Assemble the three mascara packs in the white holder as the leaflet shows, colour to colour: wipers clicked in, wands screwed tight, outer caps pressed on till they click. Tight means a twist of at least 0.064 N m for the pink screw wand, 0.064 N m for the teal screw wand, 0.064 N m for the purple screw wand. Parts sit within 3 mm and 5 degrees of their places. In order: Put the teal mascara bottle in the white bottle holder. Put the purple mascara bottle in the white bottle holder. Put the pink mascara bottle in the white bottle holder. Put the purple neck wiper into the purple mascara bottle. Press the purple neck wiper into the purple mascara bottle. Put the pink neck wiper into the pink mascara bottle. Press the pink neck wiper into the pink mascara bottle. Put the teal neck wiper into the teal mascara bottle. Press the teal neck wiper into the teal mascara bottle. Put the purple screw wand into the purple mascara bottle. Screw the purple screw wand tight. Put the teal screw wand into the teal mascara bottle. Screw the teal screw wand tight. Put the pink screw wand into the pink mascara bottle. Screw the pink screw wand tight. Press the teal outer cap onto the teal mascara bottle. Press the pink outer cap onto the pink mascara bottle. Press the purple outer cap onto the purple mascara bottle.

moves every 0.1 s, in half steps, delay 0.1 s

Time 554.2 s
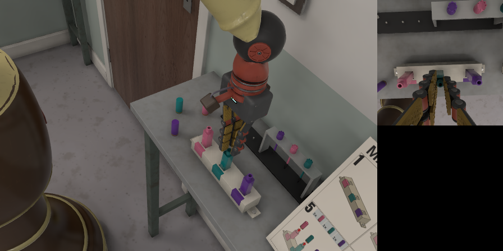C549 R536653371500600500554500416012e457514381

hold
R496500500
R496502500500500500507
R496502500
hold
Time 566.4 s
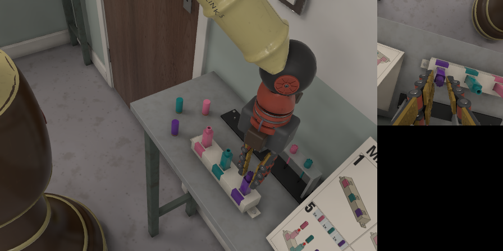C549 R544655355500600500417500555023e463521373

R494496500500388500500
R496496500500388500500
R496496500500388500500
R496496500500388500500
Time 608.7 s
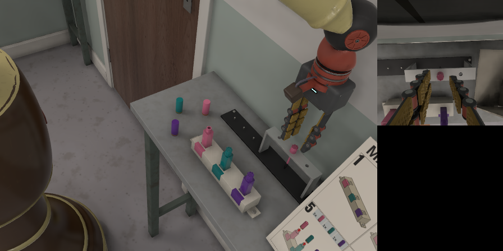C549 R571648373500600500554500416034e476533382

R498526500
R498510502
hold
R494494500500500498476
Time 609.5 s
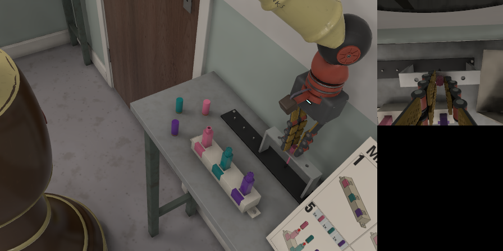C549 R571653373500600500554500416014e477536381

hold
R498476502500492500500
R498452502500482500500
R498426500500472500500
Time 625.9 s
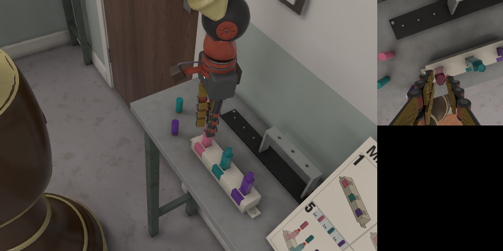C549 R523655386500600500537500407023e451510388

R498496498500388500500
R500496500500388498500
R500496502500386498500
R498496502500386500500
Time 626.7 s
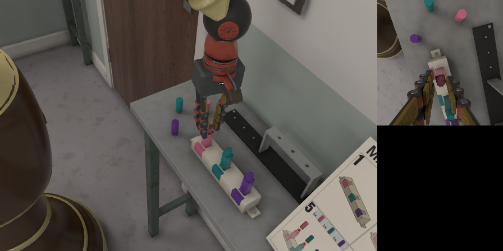C549 R524654386500600500590500543023e451510388

R498498500500388498500
R498496502500394498500
R496496502500432500500
R496496500500474500500
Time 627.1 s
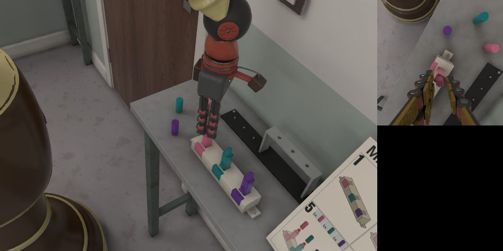C549 R524654386500600500535500594023e451510388

hold
R498496500500500500485
hold
hold
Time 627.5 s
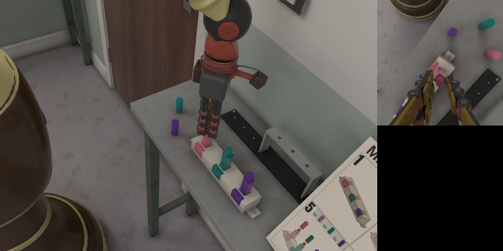C549 R524654386500600500530500595023e451510388

hold
hold
hold
hold
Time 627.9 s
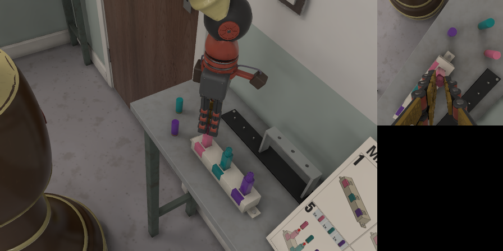C549 R524655386500600500531500595014e451510388

hold
hold
hold
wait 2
R496496500500544500500
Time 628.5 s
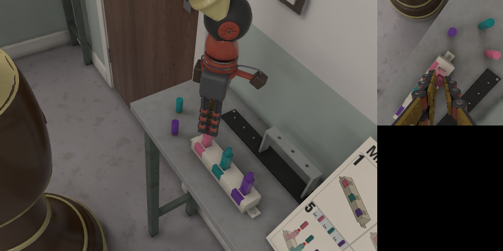C549 R524655386500600500531500595013e451510388

R496496500500588500500
R496496498500608500500
R496496498500610500500
R496496498500610500500
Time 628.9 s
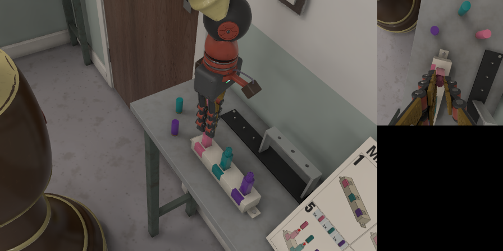C549 R524655386500600500573500569013e451510388

R496498498500610500500
R496498498500610500500
R494496500500610502500
R494496500500608502500
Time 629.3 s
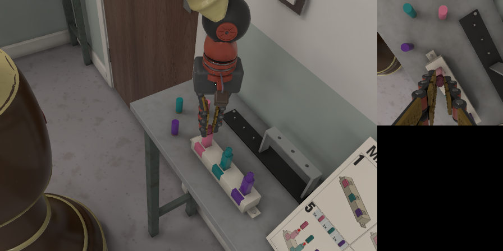C549 R524655386501600501600499496013e451510388

R494496500500608502500
R494498500500610500500
R494498500500610500500
R494496502500610502500
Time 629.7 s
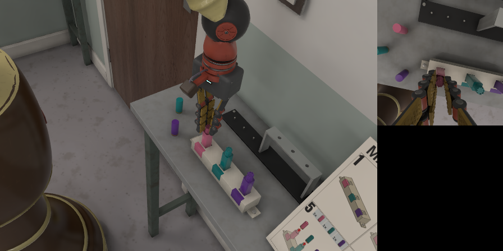C549 R524655386501600500567500426013e450510388

R496496502500602502500
R496496502500566502500
R496496502500528500500
hold
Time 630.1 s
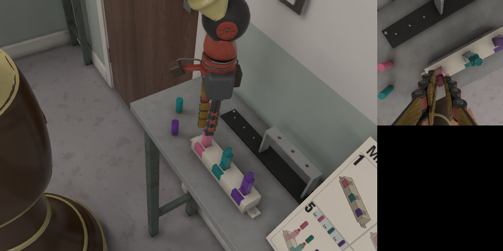C549 R523655386500600499507499400014e450510388

hold
R496496500502500500514
hold
R496496500500502500500
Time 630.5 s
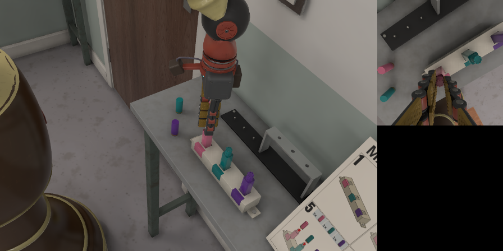C549 R523655386500600500505500400013e450510388

hold
hold
hold
hold
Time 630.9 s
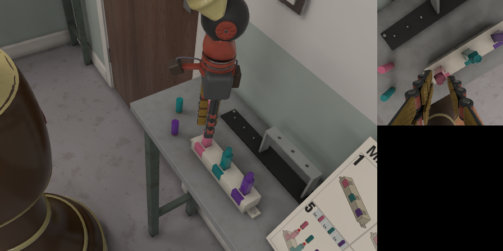C549 R523655386500600500504500400028e450510388

Re516500502
hold
hold
hold
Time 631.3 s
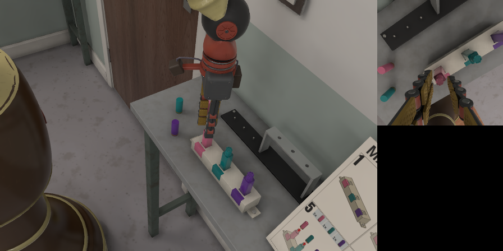C549 R523655386500600500504500400028e451509388

R496478500500494500500
R494460506500486500514
R486456528500478500500
R472468556500472500500
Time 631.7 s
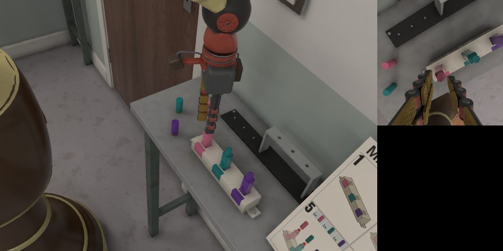C549 R523650387500600500511500401028e449507388

R461486578500468500500
R455502590500466500500
R453518592500466500500
R455526588502468500500
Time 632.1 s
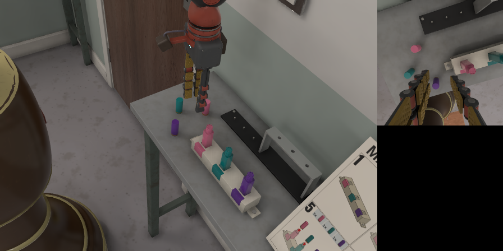C549 R515649403500600499534499406042e443504395

R457532580502468500500
R463536570502472500500
R476538548502482500500
R488536522
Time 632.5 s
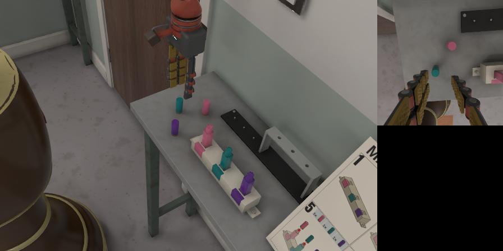C549 R508656419501600499553499415042e442505404

R496522504
R498506500
hold
R496496500500500500500
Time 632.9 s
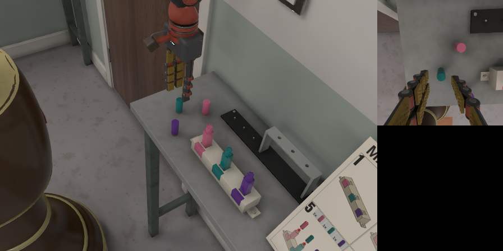C549 R507660421500600500554500416042e445508406

hold
R498500500
R500510498
R500522494500500500488
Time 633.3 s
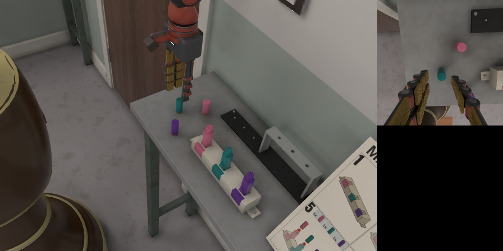C549 R507661421500600500554500416042e445508406

R498532494
R498536498
R498534500
R498528500
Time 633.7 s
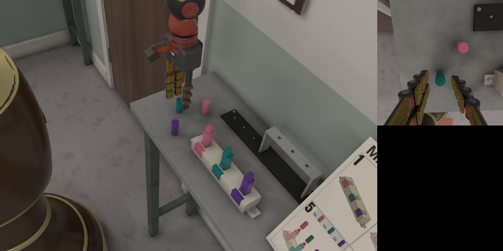C549 R507668420500600500554500416041e449512406

R498514500
hold
R498496500
R496496500500500500480
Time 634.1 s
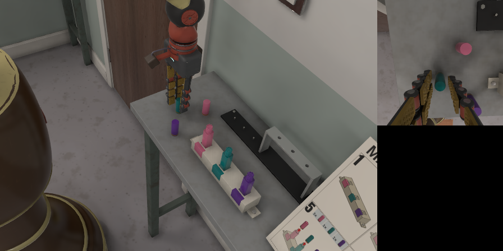C549 R507671420500600500554500416030e451515407

hold
hold
hold
hold
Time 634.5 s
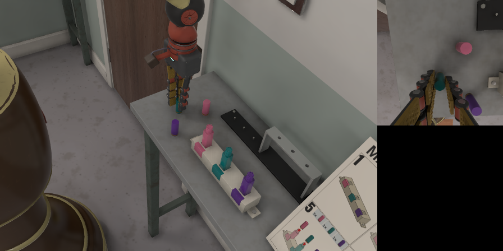C549 R507671420500600500554500416018e451514407

hold
hold
hold
R498478498
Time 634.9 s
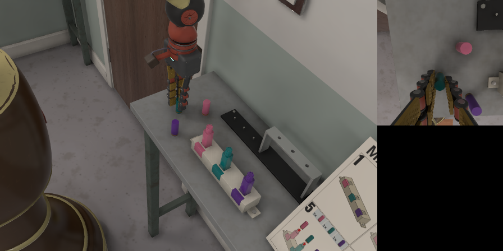C549 R507671420500600500554500416017e451514407

R500458496
R510436478
R520426458
R530424440
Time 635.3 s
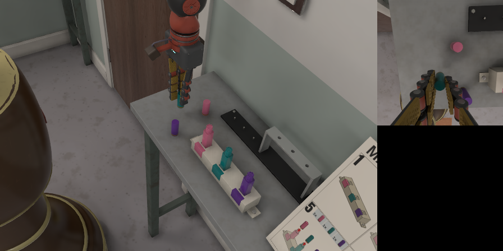C549 R509662417500600500554500416017e447510405

R537428432
R537430430
R537430430
R537438426
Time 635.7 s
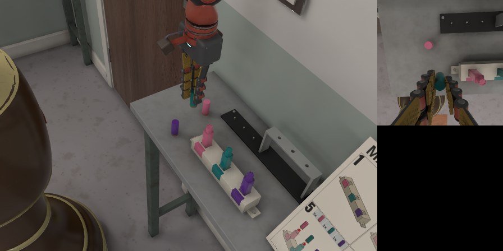C549 R516648404500600501554501416017e443504397

R541450420
R545468414
R547480412
R545488412
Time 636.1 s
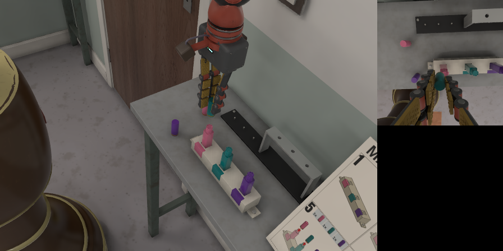C549 R525639386500600501554501416017e444503389

R543490416
R530502438
R514516464
R504514488
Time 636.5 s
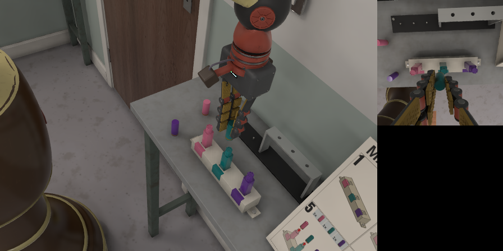C549 R533639371499600501554501416017e450506382

hold
hold
hold
R496512498
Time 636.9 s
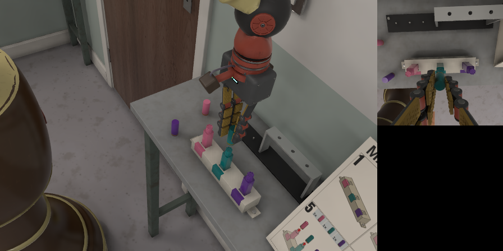C549 R534640371500600500554500416017e451508381

R498528498
R498530500
R498520500
R496514500
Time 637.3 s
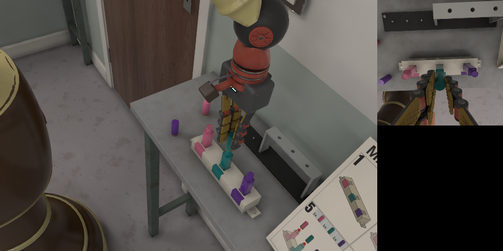C549 R534646370500600500554500416017e453510381

R494514500
R496516502
R496516502
R496516500
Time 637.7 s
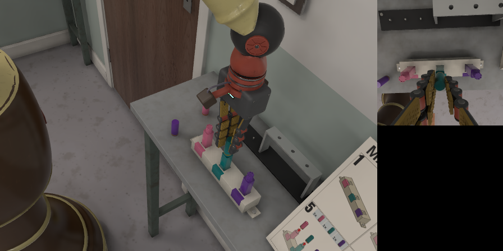C549 R534650370500600500554500416017e455512381

R492516500
R490518500
R492516502
R494510502
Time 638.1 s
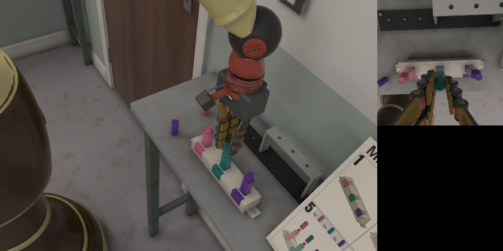C549 R533650370501600500554500416017e455512380

R496502500
R496494500
R496488500
hold
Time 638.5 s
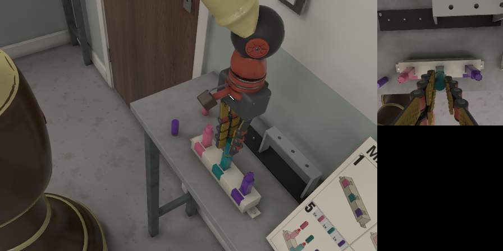C549 R534650370500600500554500416017e455512380

hold
hold
R498494500
hold
hold
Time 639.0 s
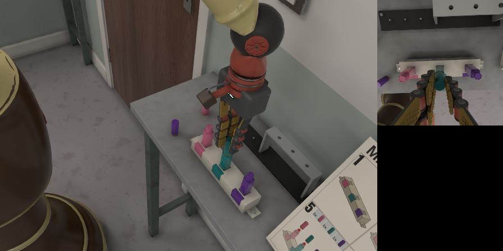C549 R534649370500600500554500416017e455512381

hold
R498500502
R498504502500500500514
R496502500500500500513
R496498500
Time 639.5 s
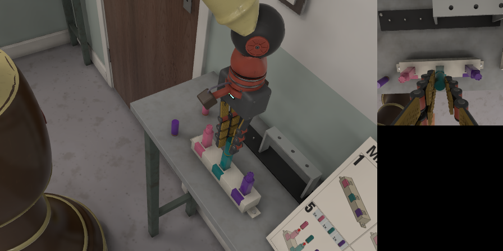C549 R534650370500600500554500416017e455512381

hold
hold
hold
hold
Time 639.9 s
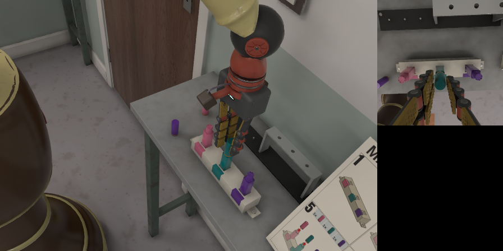C549 R534650370500600500554500416027e455512381

hold
hold
hold
R498474500
R496454504500500500512
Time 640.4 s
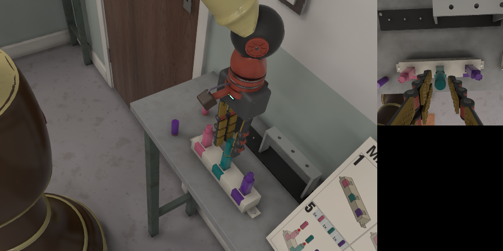C549 R534650370500600500554500416030e455512381

R494444528
R488454556
R483476584
R479500600
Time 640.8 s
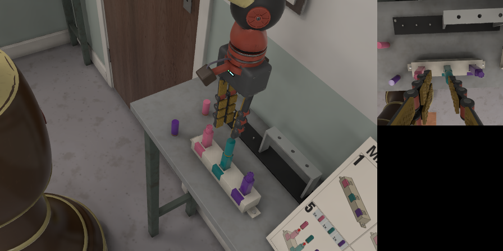C549 R532640378500600500554500416030e450507384

R479524606500500500500
R481534602
R477540600
R479540600
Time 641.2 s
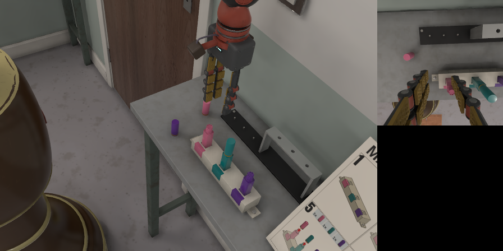C549 R529646399500600499554499416042e450507394

R479542596
R481544584
R488544556
R494540526
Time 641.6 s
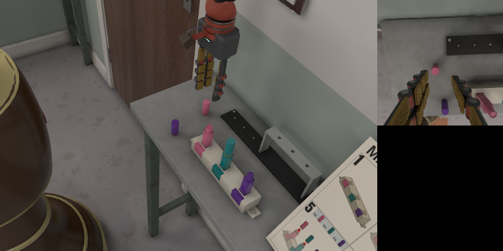C549 R525656418500600499554499416042e452511403

R496524506
R496508500
hold
hold
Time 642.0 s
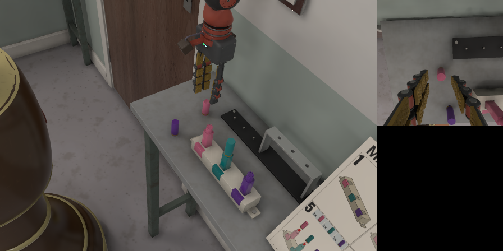C549 R525661420500600500554500416042e455515406

R498508498
R500522496500500500488
R498534496
R498536498
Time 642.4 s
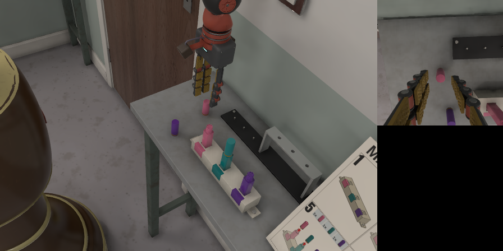C549 R525664420500600500554500416042e456516406

R496534498
R498526500
R498514500
R498502500
